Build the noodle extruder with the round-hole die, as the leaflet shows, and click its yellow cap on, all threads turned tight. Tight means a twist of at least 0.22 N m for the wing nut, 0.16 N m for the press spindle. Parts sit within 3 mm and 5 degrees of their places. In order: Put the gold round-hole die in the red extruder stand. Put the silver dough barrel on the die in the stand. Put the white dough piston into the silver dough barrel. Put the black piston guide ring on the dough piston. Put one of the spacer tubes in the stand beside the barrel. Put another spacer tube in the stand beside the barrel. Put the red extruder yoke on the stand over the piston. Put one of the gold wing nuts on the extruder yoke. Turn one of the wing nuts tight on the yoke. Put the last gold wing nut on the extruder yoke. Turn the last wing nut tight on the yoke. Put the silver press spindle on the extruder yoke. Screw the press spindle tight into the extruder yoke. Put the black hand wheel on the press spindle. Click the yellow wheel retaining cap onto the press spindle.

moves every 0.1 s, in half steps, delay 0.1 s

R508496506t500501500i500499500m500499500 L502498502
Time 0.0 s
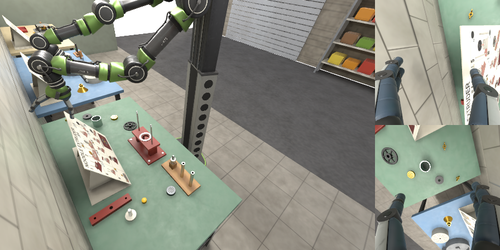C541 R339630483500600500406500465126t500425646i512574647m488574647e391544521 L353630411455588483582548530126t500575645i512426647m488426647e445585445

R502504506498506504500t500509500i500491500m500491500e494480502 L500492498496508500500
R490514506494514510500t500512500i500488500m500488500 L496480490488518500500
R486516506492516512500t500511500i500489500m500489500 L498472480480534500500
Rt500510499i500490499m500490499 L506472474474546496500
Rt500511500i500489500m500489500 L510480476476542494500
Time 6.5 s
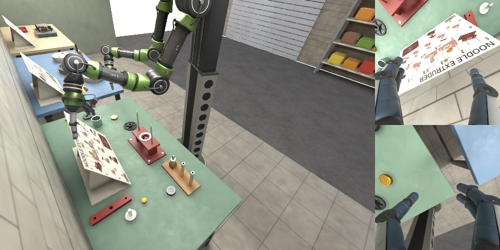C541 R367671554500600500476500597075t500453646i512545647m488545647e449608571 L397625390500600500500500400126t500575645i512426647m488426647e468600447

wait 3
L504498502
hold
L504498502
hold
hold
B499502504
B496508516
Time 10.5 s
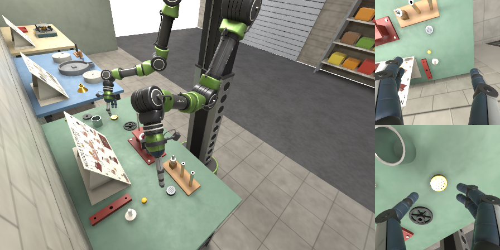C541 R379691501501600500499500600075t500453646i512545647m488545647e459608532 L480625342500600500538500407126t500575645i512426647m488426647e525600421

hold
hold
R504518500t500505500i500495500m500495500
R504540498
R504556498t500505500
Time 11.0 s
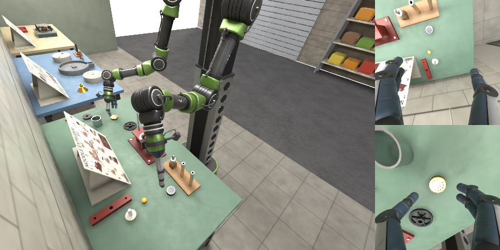C541 R379693501500600500500500600072t500455646i512544647m488544647e459608532 L480625342500600500538500407126t500575645i512426647m488426647e525600421

R504558498t500505500i500495500m500495500
R502550500t500505500i500495500m500495500
R504540502t500505500i500495500m500495500
R502522502t500505500i500495500m500495500
Rt500505500i500495500m500495500
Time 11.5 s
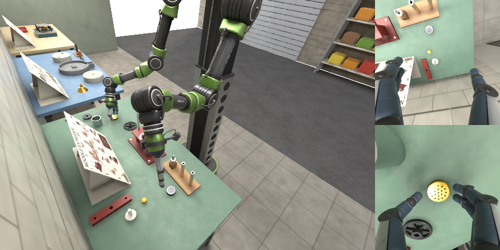C541 R379704501500600500500500600057t500462646i512537647m488537647e454607531 L480625342500600500538500407126t500575645i512426647m488426647e525600421

R502502500t500505500i500495500m500495500
Rt500505500i500495500m500495500
Rt500505500i500495500m500495500
Rt500505500i500494500m500494500
Rt500505500i500494500m500499500
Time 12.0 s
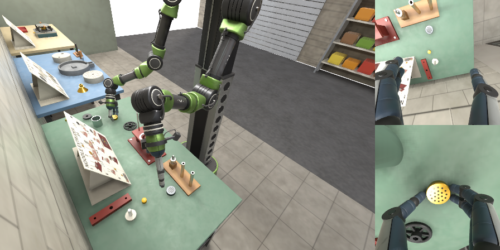C541 R379705501500600500500500600043t500470646i512529647m488530647e453607531 L480625342500600500538500407126t500575645i512426647m488426647e525600421

Rt500504499i500497499m500497499
Rt500509497i500493498m500493498
Rt500515496i500489497m500488497
Rt500516495i500488497m500487497
R502494500i500487497
R506476494m500487497
R512454484
R526436462
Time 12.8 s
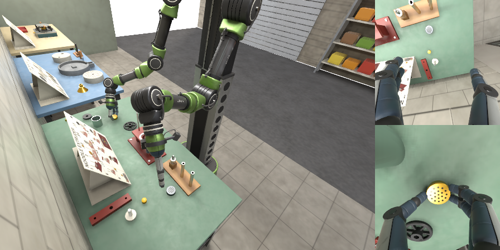C541 R380702500500600500500500600041t500472645i512529647m488529647e456607531 L480625342500600500538500407126t500575645i512426647m488426647e525600421

R538424442
R550418426
R554416418
R558416414
R558418414
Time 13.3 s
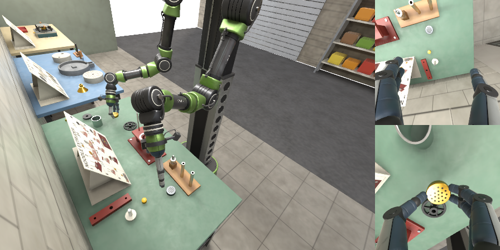C541 R390685484500600500500500600041t500472645i512529647m488529647e469610531 L480625342500600500538500407126t500575645i512426647m488426647e525600421

R560418414
R562418416
R566418420
R570418422
R574418426
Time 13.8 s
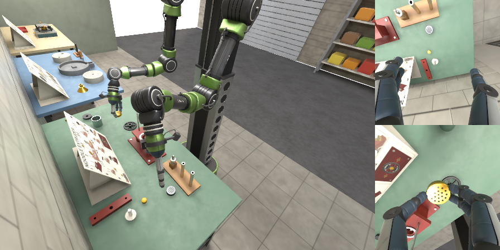C541 R403667465499600500500500600041t500472645i512529647m488529647e475610533 L480625342500600500538500407126t500575645i512426647m488426647e525600421

R576418430
R580416434
R582416438
R586416442
R590418446
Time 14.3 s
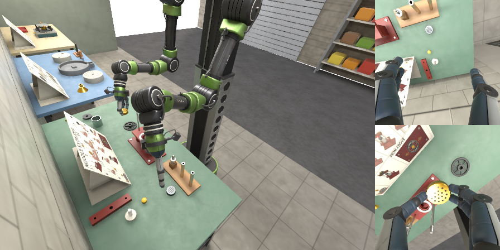C541 R421649451499600500500500600041t500472645i512529647m488529647e476610533 L480625342500600500538500407126t500575645i512426647m488426647e525600421

R592420446
R594428448
R596462448
R594504452
R576556462
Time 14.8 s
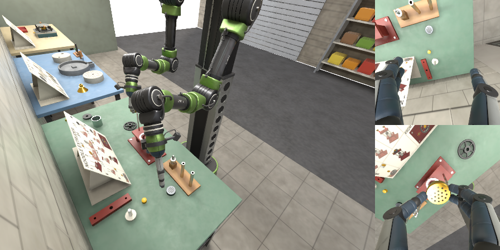C541 R441639439499600500500500600041t500472645i512529647m488529647e476610531 L480625342500600500538500407126t500575645i512426647m488426647e525600421

R554594474
R532618486
R520626494
R512624498
R506618500
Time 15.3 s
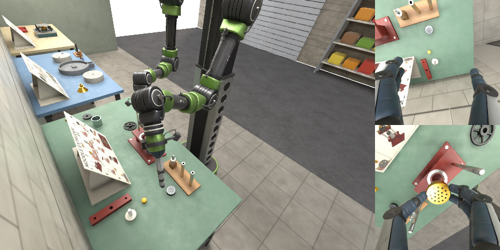C541 R450662434500600501500499600041t500472645i512529647m488529647e477610534 L480625342500600500538500407126t500575645i512426647m488426647e525600421

R502600502
R500578504
R500546504
hold
R500504502
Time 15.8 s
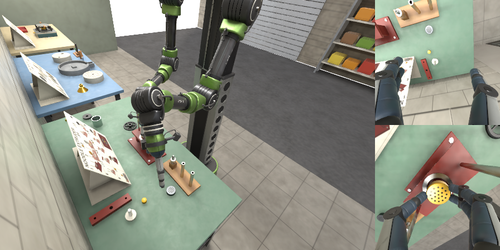C541 R450678434500600500500500600041t500472645i512529647m488529647e477610533 L480625342499600500538500407126t500575645i512426647m488426647e525600421

hold
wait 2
R502502500
R502506500
R502510500
R500512502
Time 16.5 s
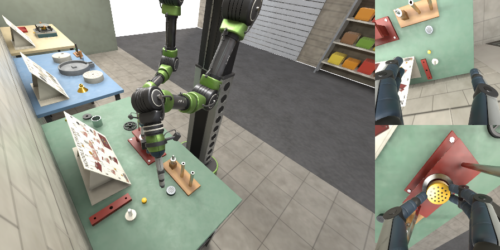C541 R450679434500600500500500600041t500472645i512529647m488529647e477610533 L480625342500600500538500407126t500575645i512426647m488426647e525600421

R500512502
R500510502
hold
R500498502
R502498502
